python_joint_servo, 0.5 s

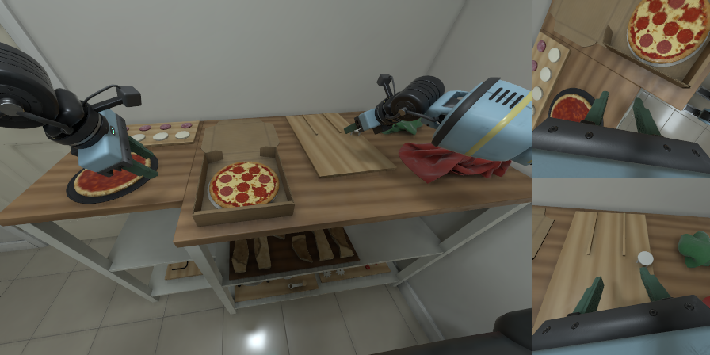R joints 124 56 -89 84 -114 53 19, 724 -387 91, 74 1 -68, 20 -96 21, 64. L joints 137 53 -89 112 -93 76 -13, 554 208 128, 42 -19 -89, -88 -31 -35, 44. Torso joints 348. Base. Camera 216 -11 374, 72 -10 -68, -13 -99 0
right.servo_j([2.171, 0.969, -1.556, 1.467, -1.992, 0.918, 0.340])
right.gripper.move(0.064)
left.servo_j([2.386, 0.917, -1.560, 1.954, -1.615, 1.324, -0.227])
left.gripper.move(0.044)
torso.move(0.348)
base.move(0.000, 0.000, 0.000)

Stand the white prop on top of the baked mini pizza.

right.servo_j([2.137, 0.833, -1.546, 1.178, -2.079, 0.943, 0.730])
left.servo_j([2.383, 0.917, -1.561, 1.955, -1.616, 1.322, -0.226])
torso.move(0.349)
